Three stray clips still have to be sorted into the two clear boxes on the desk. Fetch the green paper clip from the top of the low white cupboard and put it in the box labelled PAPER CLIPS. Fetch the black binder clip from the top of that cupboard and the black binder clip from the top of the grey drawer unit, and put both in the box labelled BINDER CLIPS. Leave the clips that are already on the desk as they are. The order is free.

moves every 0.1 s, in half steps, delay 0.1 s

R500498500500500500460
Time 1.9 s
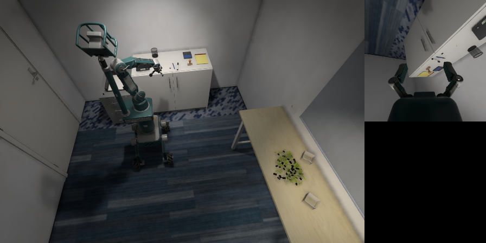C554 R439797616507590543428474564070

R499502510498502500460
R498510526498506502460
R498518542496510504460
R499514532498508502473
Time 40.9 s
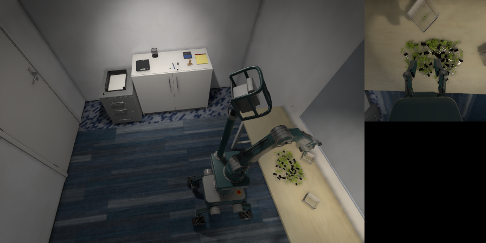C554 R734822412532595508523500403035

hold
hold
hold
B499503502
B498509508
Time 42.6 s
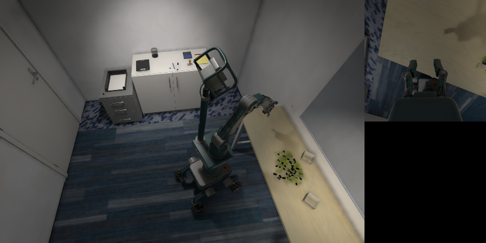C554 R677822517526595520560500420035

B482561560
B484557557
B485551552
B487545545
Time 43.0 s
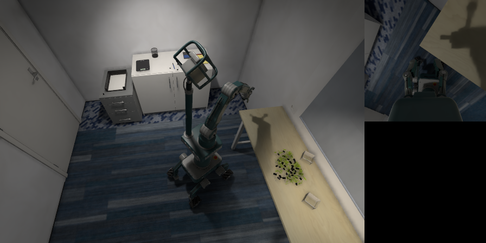C554 R638822554522595524574500433035

B490539538
B492531531
B494522522
B497513513
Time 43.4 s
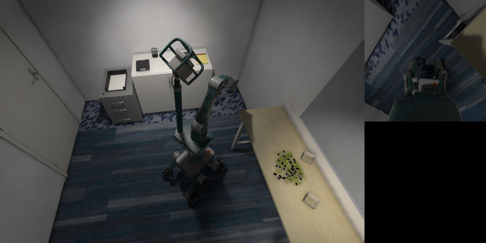C554 R614822572519595526580500440035

B500506506
B504505506
B510509513
B517517522
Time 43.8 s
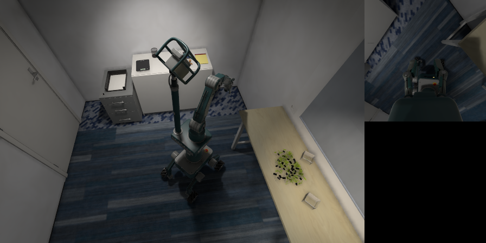C554 R608822576518595527582500443035

B523525531
B528532539
B532536546
B536540552
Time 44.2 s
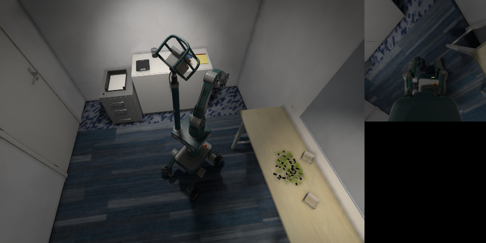C554 R593822601515595529588501452035

B540543558
B542547562
B544549564
B545551566
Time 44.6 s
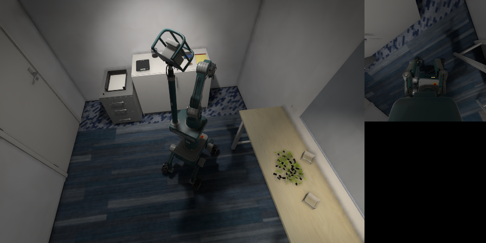C554 R563822637510595531595500469035

B545551566
B544550565
B542548563
B540545559
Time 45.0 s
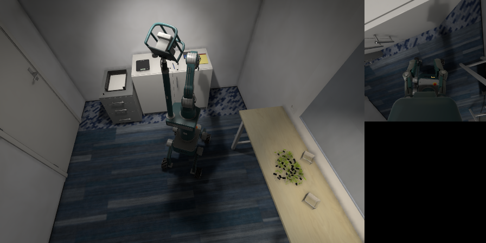C554 R522822670503595532599500488035

B537541554
B533536548
B529531541
B524525534
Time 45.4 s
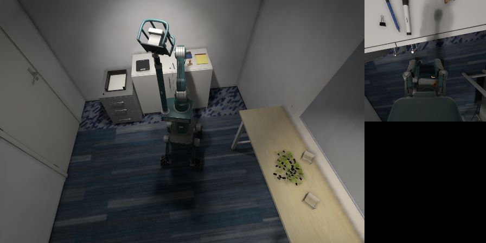C554 R485822690499595532600500504035

B518519526
B511512517
B505505507
hold
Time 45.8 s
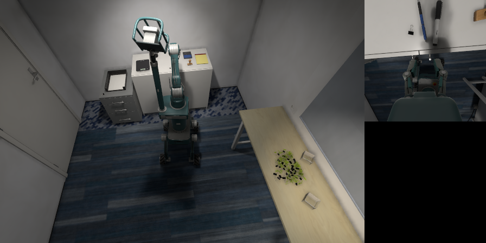C554 R468822697496595532599500511035

hold
hold
hold
hold
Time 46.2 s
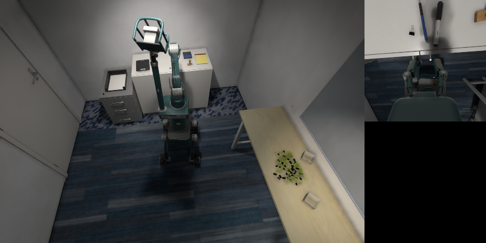C554 R469822697496595532599500511035

R491508506500504500500
R479522515500510500500
R465538527500518500500
R456550538500522500500
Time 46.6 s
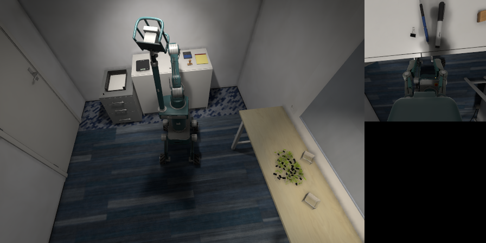C554 R465825700498595532600500506035

R452558541500524498500
R458558537500524498500
R474552529500516500500
R488542519500508502500
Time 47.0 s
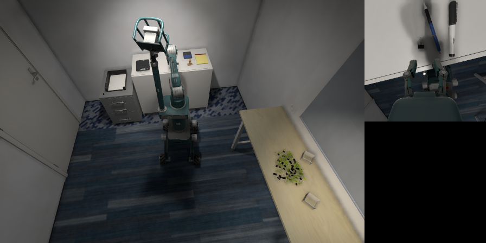C554 R455839709504595531599499488035

R499528513
R501516506
R504506501502500500500
hold
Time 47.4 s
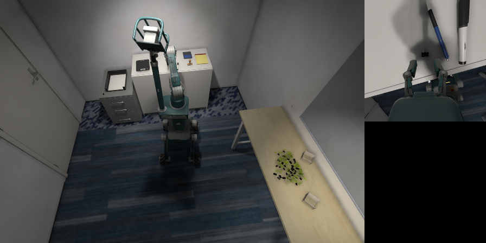C554 R454845711504595531599500486035

hold
R501496498
R501498498
R500506502
R501514504
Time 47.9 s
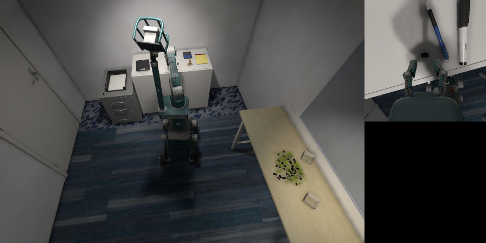C554 R454846712505595532599500486035

R503520505500498500500
R504524507
R501522506
R503516503
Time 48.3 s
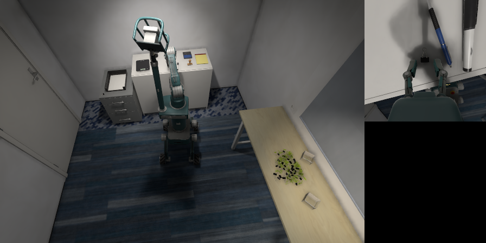C554 R455851713504595532599500487035

R502508501
R502502501
R502500500
hold
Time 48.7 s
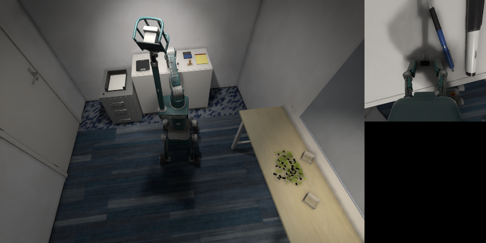C554 R455853714504595532599500487035

hold
R501496498500500500465
hold
hold
hold
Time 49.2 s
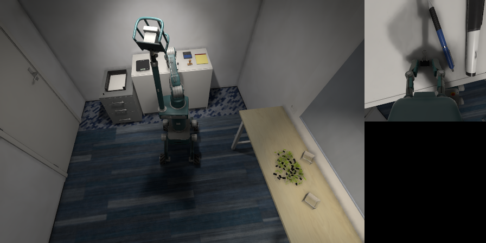C554 R455853714505595532599500487018

hold
hold
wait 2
R501486496
R501472494
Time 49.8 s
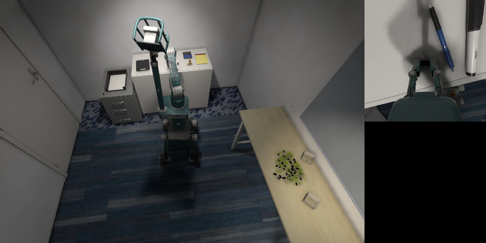C554 R455852714505595532599500487018

R500454490
R502442485
R509434479500496502500
R518434473500490502500
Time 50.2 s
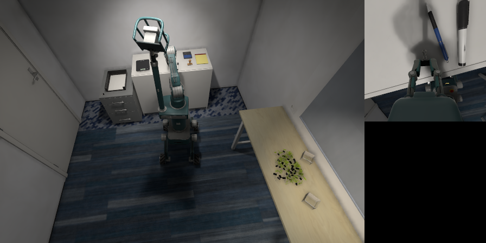C554 R455841710504595532599500488018

R532432463500484500500
R544434454500478500500
R546438452500476500500
R543446457500480500500
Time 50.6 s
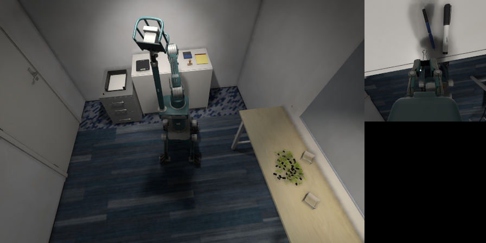C554 R462829703500595533600500501018

R531460468500486500500
R518474481500490500500
R510488491
hold
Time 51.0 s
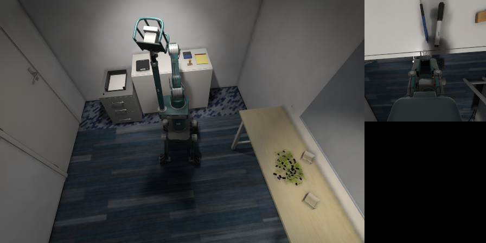C554 R468822697496594533599500511018

R501496498
hold
B500499500
B498496495
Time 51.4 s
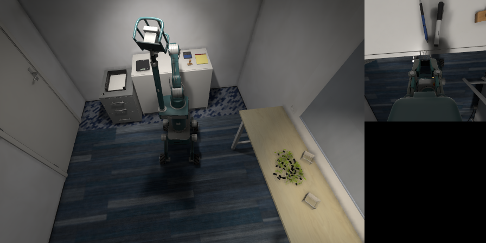C554 R468822697497595532599500511018

B494492487
B490486477
B485481467
B481476459
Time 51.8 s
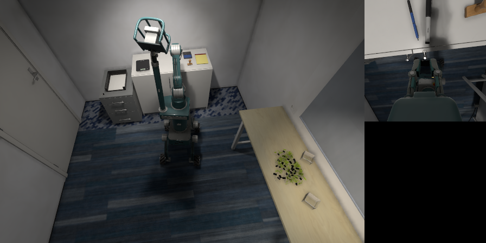C554 R483822694499595533600500504018

B478471451
B475468443
B471465437
B468462431
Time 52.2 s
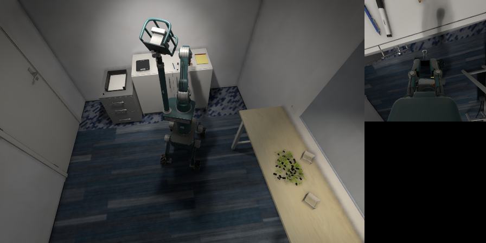C554 R520822680504595532599500487018

B466459426
B465458423
B464457422
B463456421
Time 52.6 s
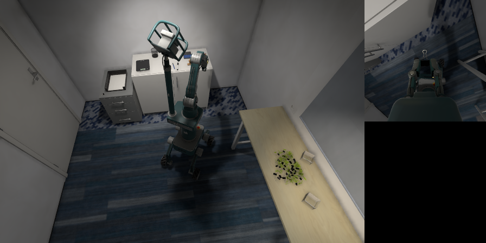C554 R566822652511595531594500465018

B463456421
B464457422
B465459425
B467461429
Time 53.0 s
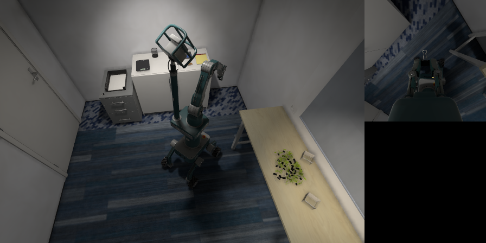C554 R604822613518595527583500444018

B470463434
B473466440
B476470447
B480475454
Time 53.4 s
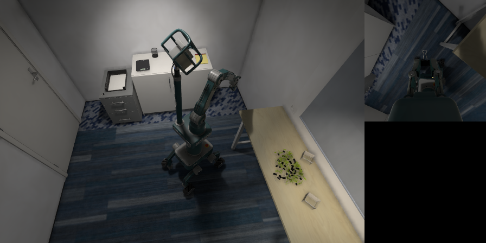C554 R628822576523594523571500429018

B484480463
B488484472
B492489481
R497498501 B497495491
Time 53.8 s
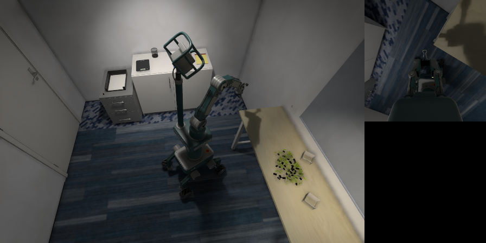C554 R636822557525594521564500423018

B500497495
B503493490
B505486480
B508478470
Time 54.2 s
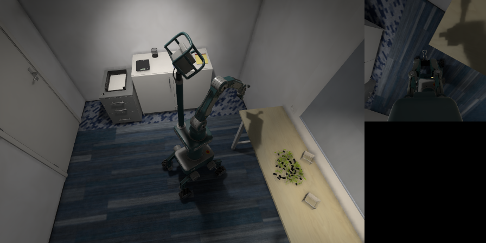C554 R641822552526595519561499421018

B509471461
B511465453
B512460445
B514456438
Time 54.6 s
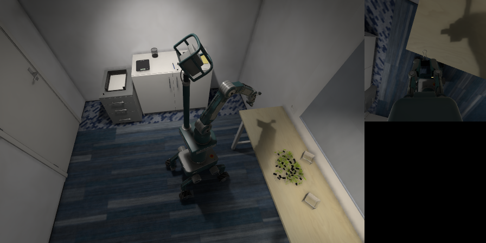C554 R661822529528595517551500414018

B514453432
B515449427
B515446423
B516445421
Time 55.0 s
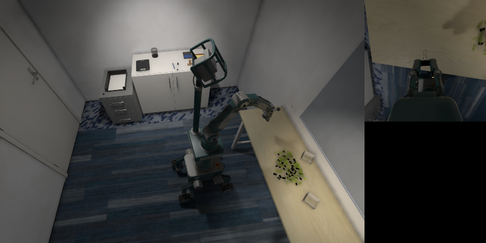C554 R690822477531595509529500404018

B516444421
B516444421
B515445422
B515447425
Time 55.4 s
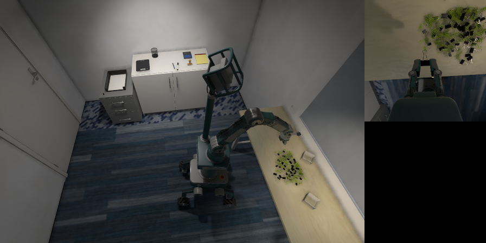C554 R706822419533595502505500400018

B515450429
B514454435
B512459441
B511464447
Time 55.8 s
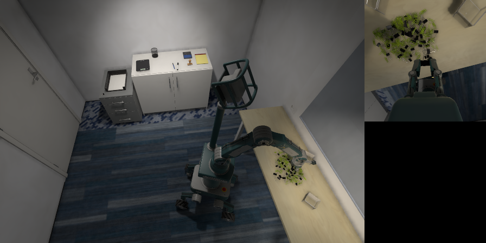C554 R709822374532595496487500401018

B510469455
B508475464
B506482474
B504489483
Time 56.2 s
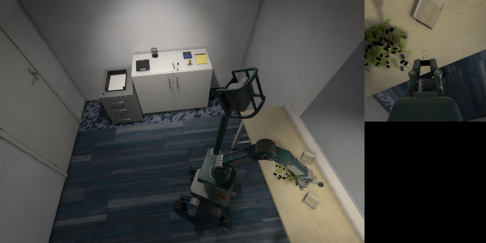C554 R705822340532594492474500404018

B502495493
hold
hold
hold
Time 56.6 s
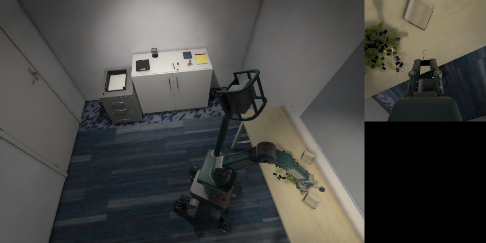C554 R705822338531594491472500404018

hold
R513506498501496502500
R531518495501494504500
R550534491502490509500
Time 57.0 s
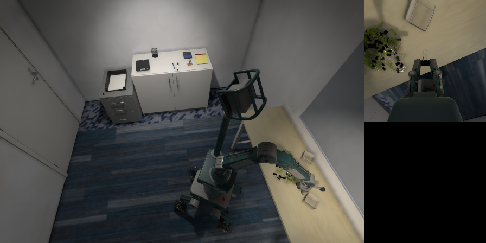C554 R708824337530595492475500403018

R565544487503484510500
R574548486501482512500
R575548484501482512500
R574548486503482510500
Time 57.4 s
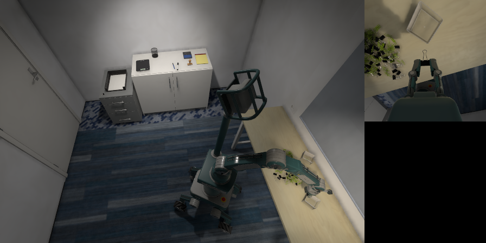C554 R722833335522597496486499401018

R569548486503484510500
R558544487502488509500
R543538491501492504500
R528526494501496502500
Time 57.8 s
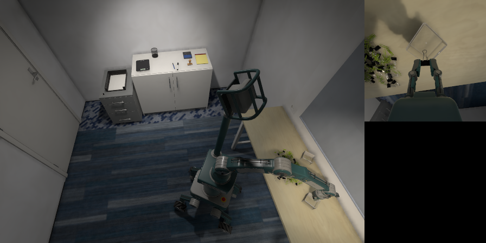C554 R738845332514599499497500400018

R515514497500498500500
R505504496500498500500
hold
hold
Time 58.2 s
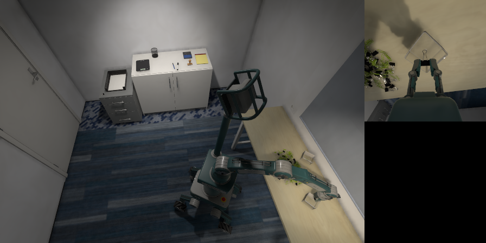C554 R740848332514599500498500400018

hold
R499508498
R500522500
R502538499
R502548499
